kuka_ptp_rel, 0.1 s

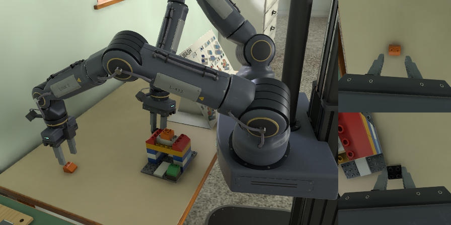R joints -16 44 7 119 -47 22 1, 388 -29 56, 9 18 -98, 89 -45 0, 30. L joints -7 68 -4 50 -18 65 4, 648 143 59, -1 0 -100, -16 -99 0, 48. Torso joints 475. Base. Camera 141 846 639, 20 -85 -49, -98 -18 -7

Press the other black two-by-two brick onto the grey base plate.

R: PTP_REL {A1 -1.26, A2 1.00, A3 -0.15, A4 0.39, A5 -0.98, A6 -0.77, A7 -0.02}
R: GRIP(0.0)
L: PTP_REL {A1 0.08, A2 0.54, A3 -0.06, A4 -0.48, A5 0.07, A6 -0.05, A7 0.32}
